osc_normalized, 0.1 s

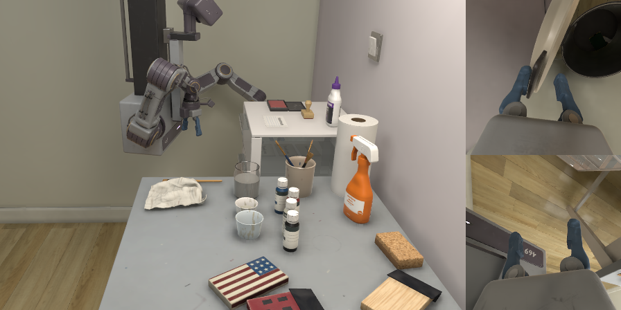R 174 -54 805, 0 0 -100, 82 -57 0, 72. L 480 455 594, 40 7 -91, -91 17 -39, 37. Base. Camera 598 -1579 1381, -15 91 -40, 98 18 2

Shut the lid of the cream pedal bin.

[0.000, 0.000, 0.000, 0.000, 0.000, 0.000, -1.00, -0.096, 0.027, -0.019, 0.007, -0.051, 0.006, -0.02, 0.000, 0.000, 0.000]
